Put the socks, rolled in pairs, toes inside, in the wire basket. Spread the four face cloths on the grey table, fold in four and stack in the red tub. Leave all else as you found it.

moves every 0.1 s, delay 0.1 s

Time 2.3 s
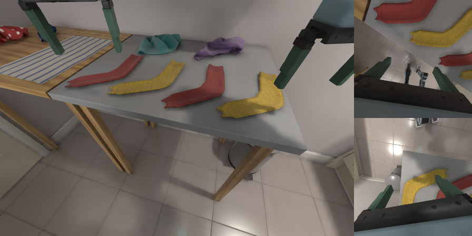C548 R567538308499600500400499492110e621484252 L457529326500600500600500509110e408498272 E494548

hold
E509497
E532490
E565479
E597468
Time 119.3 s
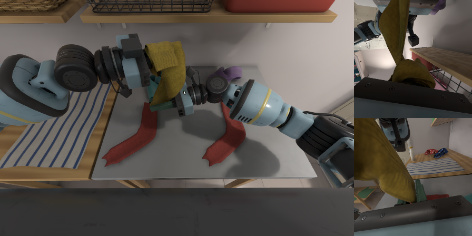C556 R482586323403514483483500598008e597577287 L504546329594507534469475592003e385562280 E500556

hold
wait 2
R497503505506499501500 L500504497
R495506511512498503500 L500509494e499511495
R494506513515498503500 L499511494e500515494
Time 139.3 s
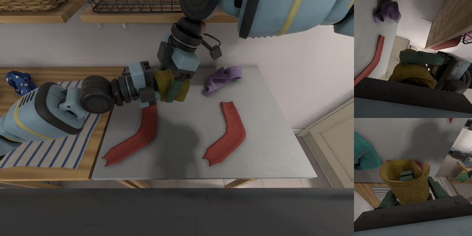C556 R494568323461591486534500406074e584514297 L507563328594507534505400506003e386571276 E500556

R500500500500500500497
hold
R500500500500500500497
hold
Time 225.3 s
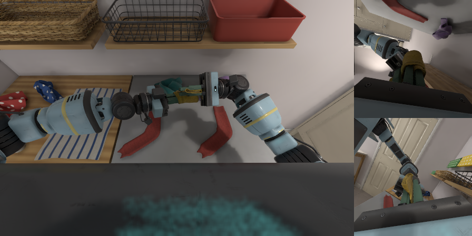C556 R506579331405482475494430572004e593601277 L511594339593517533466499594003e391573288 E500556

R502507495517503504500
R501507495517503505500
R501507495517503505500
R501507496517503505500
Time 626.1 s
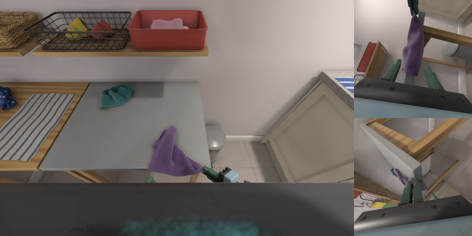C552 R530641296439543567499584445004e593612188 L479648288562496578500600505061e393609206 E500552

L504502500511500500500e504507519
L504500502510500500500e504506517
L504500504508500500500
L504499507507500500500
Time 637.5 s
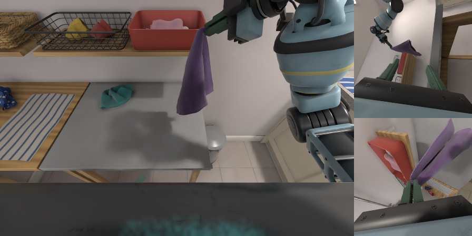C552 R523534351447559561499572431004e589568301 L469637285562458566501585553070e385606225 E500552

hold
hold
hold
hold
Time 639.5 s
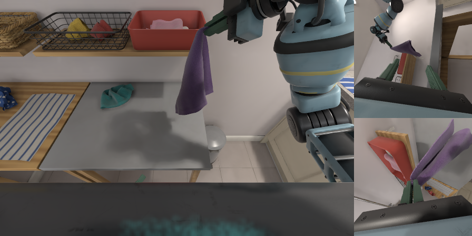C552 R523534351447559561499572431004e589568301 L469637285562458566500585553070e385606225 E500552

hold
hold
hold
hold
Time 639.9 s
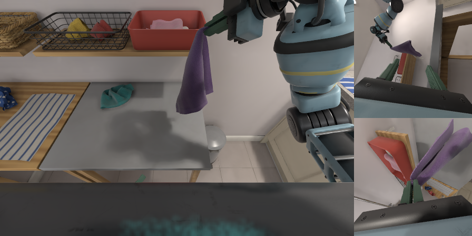C552 R523534351447559561499572431004e589568301 L469637285562458566500585553070e385606225 E500552

hold
hold
hold
hold
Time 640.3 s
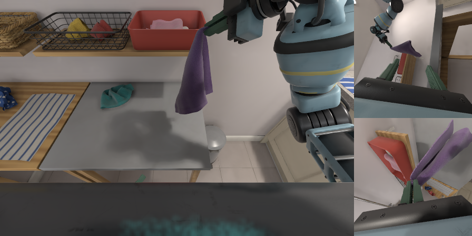C552 R523534351447559561499572431004e589568301 L469637285562458566500585553070e385606225 E500552

hold
hold
hold
hold
hold
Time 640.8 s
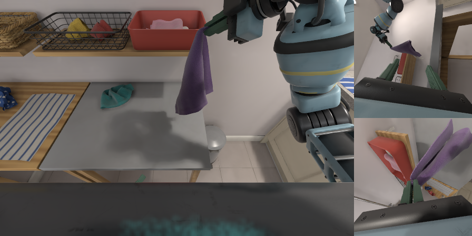C552 R523534351447559561499572431004e589568301 L469637285562458566500585553070e385606225 E500552

hold
hold
hold
hold
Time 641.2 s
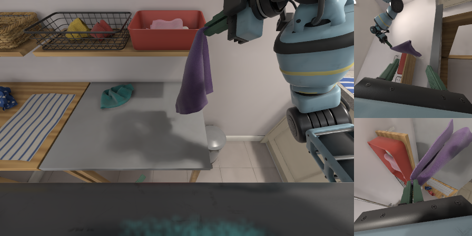C552 R523534351447559561499572431004e589568301 L469637285562458566500585553070e385606225 E500552

hold
hold
hold
hold
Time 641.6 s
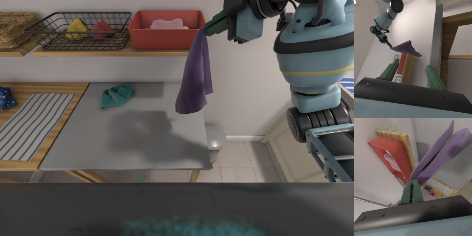C552 R523534351447559561499572431004e589568301 L469637285562458566500585553070e385606225 E500552

hold
hold
hold
R499500500 L500498501
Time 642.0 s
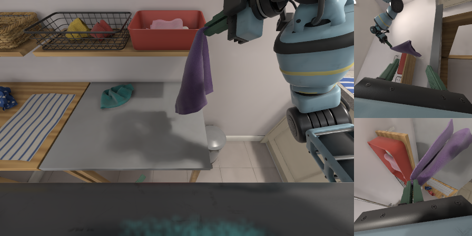C552 R523534351447559561499572431004e589568301 L469637285562458566501585553070e385606225 E500552

R498499500500501499500 L500496502501499500500
R497498501 L500493504501498499500
R496498501501501499500 L500490505501497498503
R494497500501502499500 L501488506502497497500
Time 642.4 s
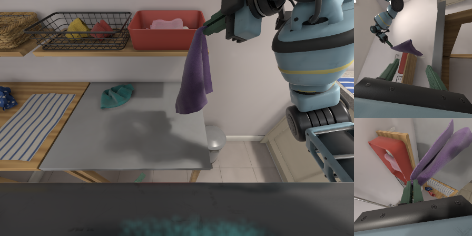C552 R522534351449559562499572431004e589567302 L469634287560457567500584554070e385606225 E500552

R493496500501502499500 L501486507503497497500
R492496500502502499500 L500484508503496497500
R491496501502503498500 L500483509503495496500
R490495501503503498500 L501482510503495496500
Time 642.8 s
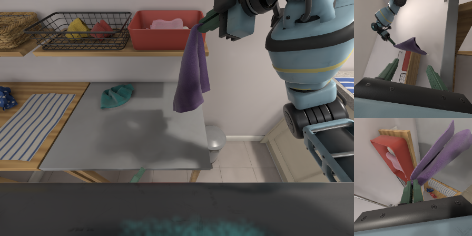C552 R519532351452558565499574433004e586565303 L470628290554451568501582557073e386606225 E500552

R489495500503503498500 L501481510503495496500
R488494500503503498500 L501482510503494496500
R487493501503503498500e494486505 L501482510503494496500
R487493501503504498500e494485505 L501483510503495497500
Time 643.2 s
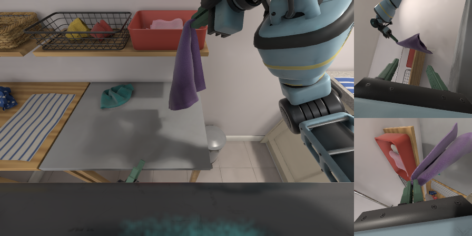C552 R514530352457557570498577436004e582562305 L470620294545445570501579561073e388608225 E500552

R487493501503504497500 L501485510503496497500
R486493501503504497500 L501486510503496496500
R485493501503504497500 L502487510502495496500
R485493501504504497500e492483503 L503487510502495496500
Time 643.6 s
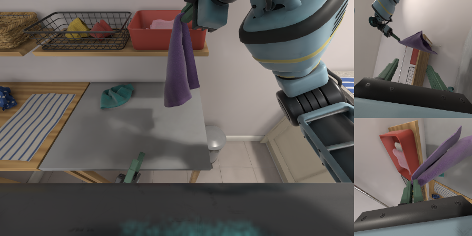C552 R508527352464556575498580440004e578556307 L471613299537440571501576565073e390610226 E500552

R485492500504504498500e496479503 L504487511502495495500
R486492501504504498500e492481503 L504486512502495495500
R486493501504504497500 L505487512502495495500
R485492501504504497500 L505486514502495495500
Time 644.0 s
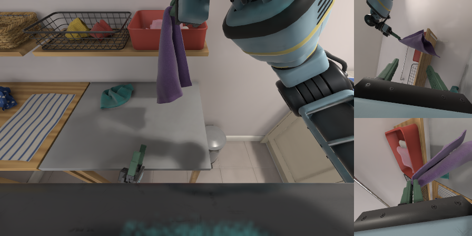C552 R502523353472553580497583445004e574548308 L473607304527435571501574567073e395613227 E500552

R485492500504504497500 L505486514502495495500
R486493500504504497500e488482500 L506486514502495495500
R486493500503504497500e492478499 L507487514502494495500
R487493501503503498500e490481499 L507487513502494495500
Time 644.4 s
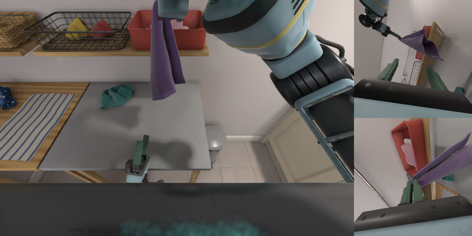C552 R495520353480549585498586450004e568541309 L475601310516431571502572570073e403618230 E500552

R487494501503503498500 L507487513502495495500
R488494501503503498500 L506488513502496495500
R488493500503503498500 L506489512502495495500
R490494500503503498500 L506490511501495496500
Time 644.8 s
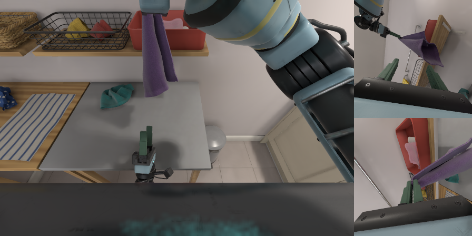C552 R490517354486546587498588453004e563535308 L478595316505428569502569572073e412621233 E500552

R491495500503503498500 L506490511501496496500
R492496500503502498500e492490498 L506491510501497497500
R492496500502502499500e495488498 L505493508501497497500
R494497501501501499500e496488498 L504494507501497497500
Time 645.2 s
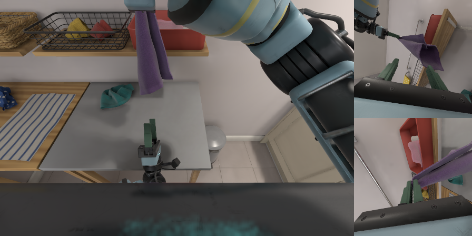C552 R486515354490543590499590457004e558531308 L481591320497427568501568573073e420623237 E500552

R495498500501501499500e497491498 L503495506501498498500
R497497500e498493498 L502496504501499499500
R498499500 L501498502500499499500
R499500500
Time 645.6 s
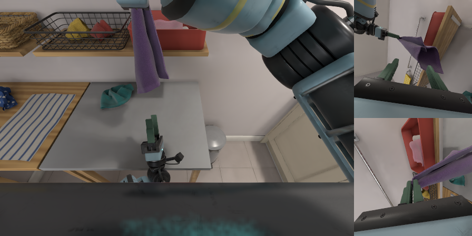C552 R484514354492542590499590457004e556527307 L482589323493426567501567574073e425624239 E500552

hold
hold
hold
hold
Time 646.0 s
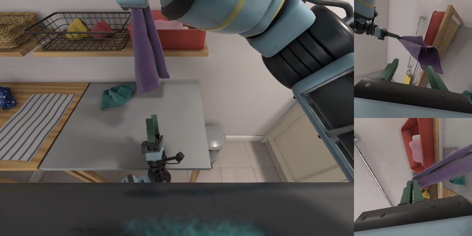C552 R484514354492543590499590457004e556527307 L482589323492426567501567574073e426624239 E500552

hold
hold
hold
hold
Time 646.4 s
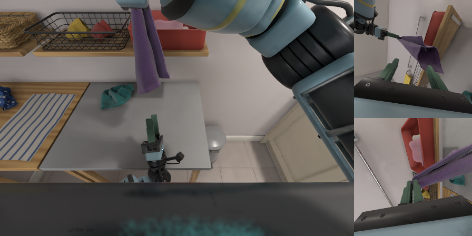C552 R484514354492543590499590457004e556527307 L482589323492426567501567574073e425624239 E500552

hold
hold
hold
hold
hold
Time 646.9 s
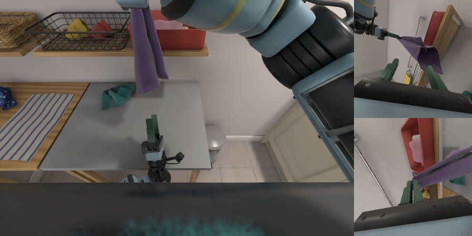C552 R484514354492543590499590457004e556527307 L482589323492426567501567574073e425624239 E500552

hold
hold
hold
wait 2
L501499501500501499500
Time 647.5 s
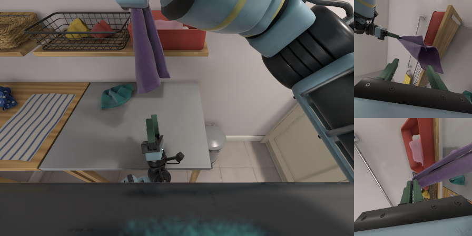C552 R484514354492543590499590457004e556527307 L482589323492426567501567574073e425624239 E500552

L502498502501501498497
L503497503501502495500
L504496504501503493497
L505495506501504492500
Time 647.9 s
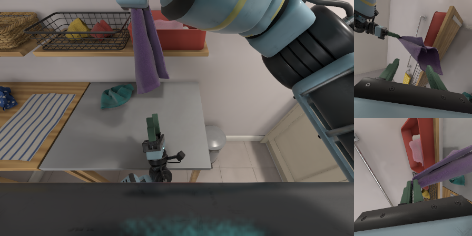C552 R484514354492543590499590457004e556527307 L483588324491426566505566575070e427624241 E500552

L506494507501505490500
L507492508501506488500
L509492509501507487495
L509491510501507486500
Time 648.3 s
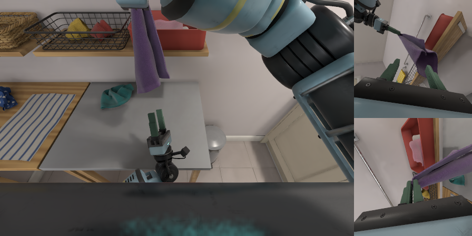C552 R484514354492543590499590457004e556527307 L486585327484427566520563575068e433624244 E500552

L509490510502507485500
L510491511502508485500
L511491511502508485495
L510491511502508484500
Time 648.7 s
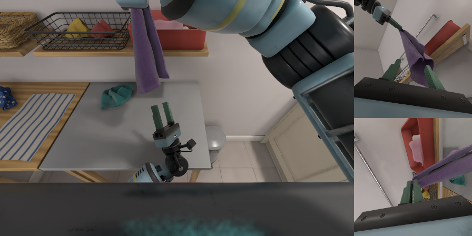C552 R484514354492543590499590457004e556527307 L490581331476430567542554573063e441623249 E500552

L510490511501508484500
L510491511501508484500
L510491511502507485496
L509492510502507486500
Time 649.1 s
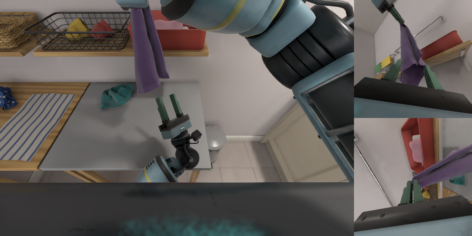C552 R484514354492543590499590457004e556527307 L495577336467435569563539567058e450620254 E500552

L509492510501507487497
L508493509501506488500
L507493508501505489500e510495509
L506495507501505491500e506495511
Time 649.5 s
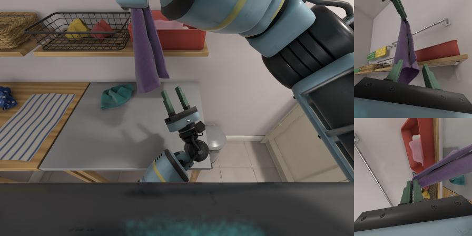C552 R484514354492543590499590457004e556527307 L499574341461441571576523561051e457618258 E500552

L505496505501504493495e503495510
L504497503500503495500
L502499502500502497500
hold
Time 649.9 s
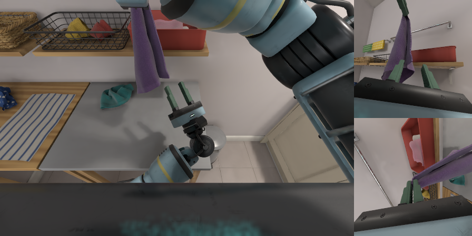C552 R484514354492542590499590457004e556526307 L501571343459445573582514556046e460615261 E500552

hold
hold
L500500500
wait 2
L499498502500500500497
L497497504500500500496
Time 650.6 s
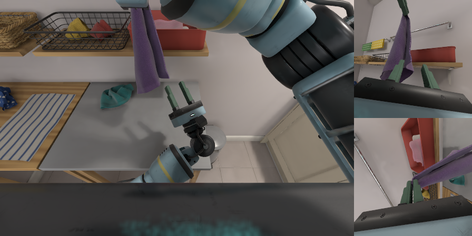C552 R484514354492543590499590457004e556527307 L501571343459445573582513556046e460615262 E500552

L494495506
L492494507500500500497
L492492509
L491492510
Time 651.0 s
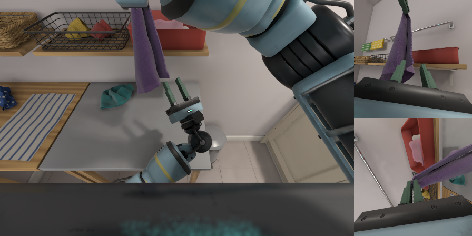C552 R484514354492543590499590457004e556527307 L498569346459445573582513556039e458615263 E500552

L491492509
L492493508500500500495
L494495506
L496497504
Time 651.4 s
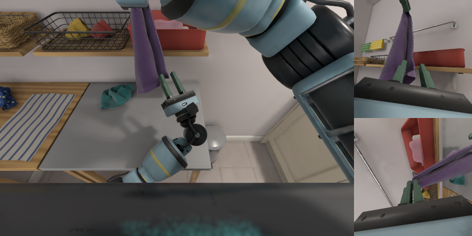C552 R484514354492543590499590457004e556527307 L495566350459445573582513556034e457614266 E500552

hold
L500499501
hold
hold
hold
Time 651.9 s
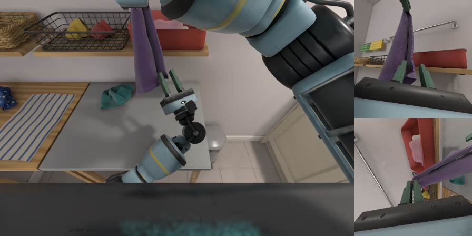C552 R484514354492543590499590457004e556527307 L494565351459445573582513556034e456614266 E500552

L500500500500500500466
L499500500
L498500500
L498499500
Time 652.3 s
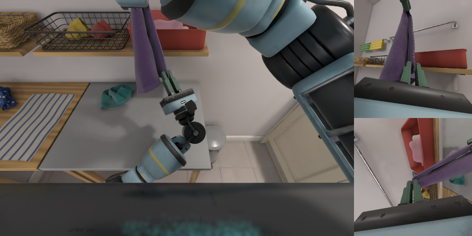C552 R484514354492543590499590457004e556527307 L494565351459445573582513556004e456614266 E500552

hold
L499499500
hold
hold
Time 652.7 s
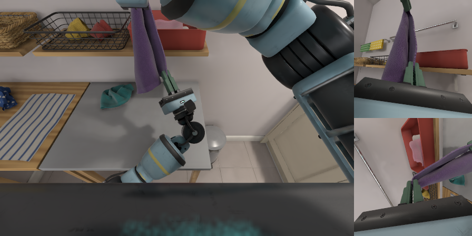C552 R484514354492543590499590457004e556527307 L493565351459445573582513556003e456614266 E500552

hold
hold
hold
hold
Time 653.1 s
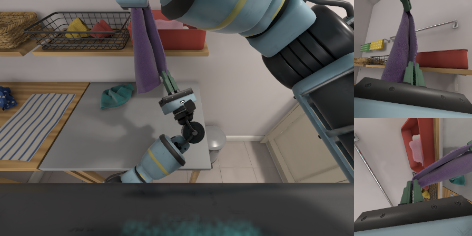C552 R484514354492543590499590457004e556527307 L493565351459445573582513556003e456614266 E500552

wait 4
R501500500501500500500 L499500499
R501501500501499502500 L499500498499501501500
R502502501502497504500 L498500496498502502500
R504503501502495505500 L497500494498503502500
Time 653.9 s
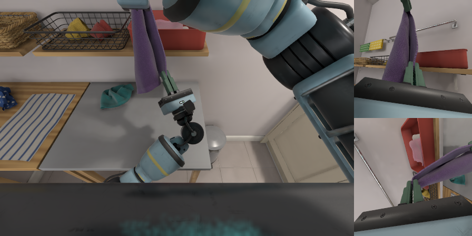C552 R484514354490542590498591458004e557527307 L493564350460446574582514555003e455614266 E500552

R506503501502494507500 L496501493497504503500
R506503501503493508500 L496501492497505504500
R506504501503493509500 L495500492497505505500
R507505501503492510500 L494500491496505505500
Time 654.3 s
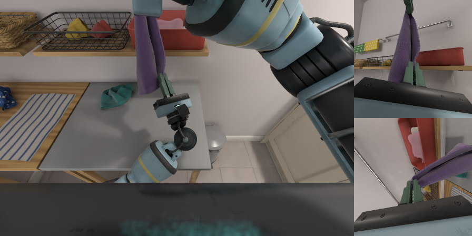C552 R486516355477536590492592461004e564533308 L491565347468447579585521548003e449617262 E500552

R507505501504491510500 L494500491496506505500
R508505501504490511500 L495500491496506506500
R508505501504490512500 L494500492496506506500
R508504501504491512500 L494501494496506505500
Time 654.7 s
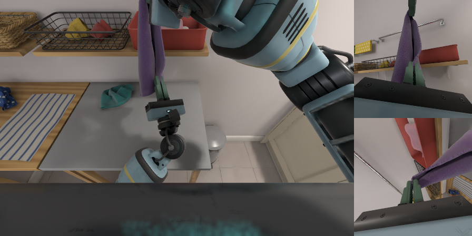C552 R490518355459526588483592464004e575544308 L488565343480450584587531539003e441620257 E500552

R507504500504491511500 L494501496495506505500
R507504500503491511500e517529492 L495501498495506505500
R507505501499493511500e508532492 L495501499496505505500
R508506501494494511500e500531493 L495501500496505505500
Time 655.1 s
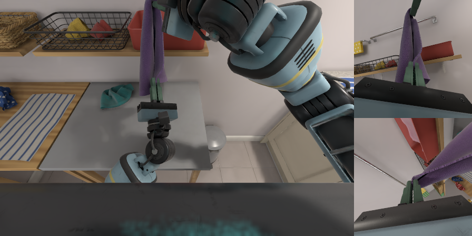C552 R493520355444514582472589465004e584557305 L486565341491455589587540529003e433621254 E500552

R507506501491495512500e500525493 L495500501496505505500
R507506501491495512500 L495500501496506505500
R507505500491494512500 L495500500496506504500
R507507501490494513500 L495501500496506505500
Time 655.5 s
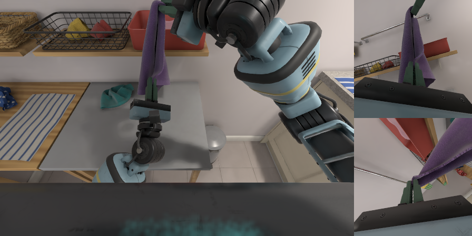C552 R496523355435513575460578452004e586568302 L484565342502460592586548519003e426620253 E500552

R507506501490494513500 L495501500496506505500
R507506501490494513500 L495500500496506505500
R507506501489494514500 L495500500496505505500
R507506501489494514500 L495501500495505505500
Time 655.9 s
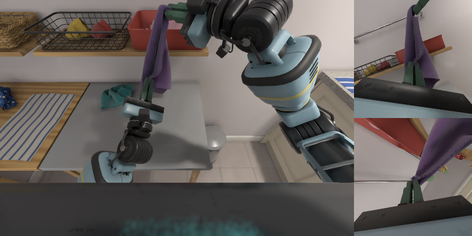C552 R499526355426510567451560437004e588576298 L481566342513467593583555509003e417618253 E500552

R508506501490493514500e507513491 L495501500495506505500
R508506501490493514500 L495500500496506505500
R508506501490494514500 L496500500496506506500
R507506501489494514500 L496501500495506506500
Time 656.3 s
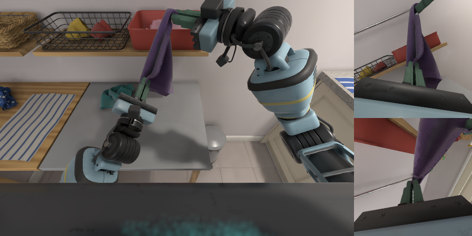C552 R502528356418503558447538424004e591582294 L479566342523474594579562498003e407614255 E500552

R507506501489493514500 L496501500495506505500
R507506501489493513500 L497501500495506505500
R508507501489494512500 L497501500496507505500
R508507501488494511500 L497501500496507506500
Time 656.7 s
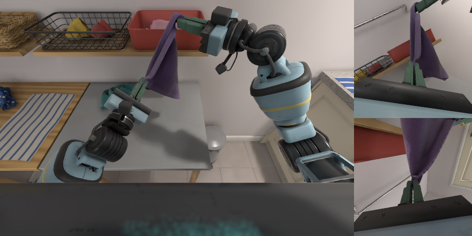C552 R506531356413494550450514414004e591588290 L478566342533483593572568486003e397607259 E500552

R507508502486494509500 L497501501495506506500
R507509502484494508500 L497500502495506506500
R508509502484495507500 L497501504495506505500
R508510502484495507500 L498501505495507505500
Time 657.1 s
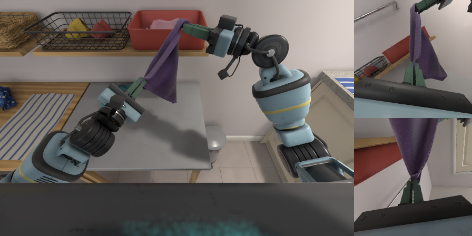C552 R509534357410492543458488410004e591592287 L476567342543493590564572475003e387597262 E500552

R508511502484494507500 L498501506495507506500
R508510502484494507500 L498501506495507506500
R506509501484494507500e516494498 L498501507495506506500
R506510501484494507500e536480498 L498501507495506506500
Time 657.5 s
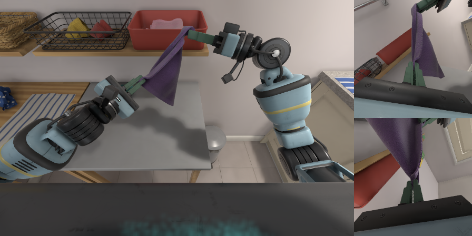C552 R513539357408492537468462413004e592594286 L475567345552503585555575463003e380587265 E500552

R509510502484494507500e534479498 L498501508495507506500
R510511503484494507500e521487497 L498501508495507506500
R507511503485494506500e512493497 L498502508495506505500
R507510502485495506500e509495497 L498500508496506505500
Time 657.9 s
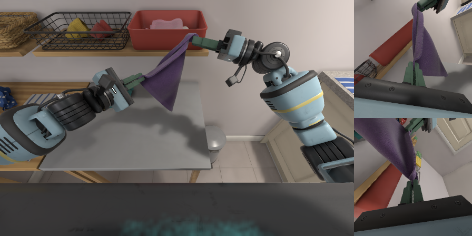C552 R516544359406490531481439423004e604587285 L474568349559514579544576453003e375576268 E500552

R507510502485495507500e508497497 L499501508496506506500
R508510502486495507500e507497498 L500501508496506505500
R507510502486495505500e510493499 L500501507495506505500
R506510502485496504500e514487499 L500500507496505505500
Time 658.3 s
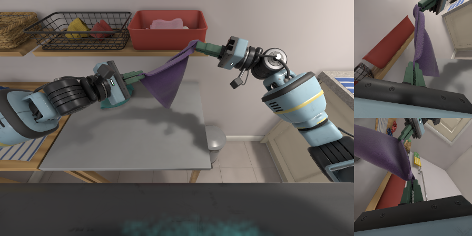C552 R520548359405487527493422438004e608585283 L474568352565524573534576445003e373566272 E500552

R506512503485497502500e517481499 L501501507496505505500
R508513504484498501500e518476500 L501500508495506505500
R508515503483498501500e517475500 L501500509495506505500
R508516504482498501500e515476501 L501500509496506505500
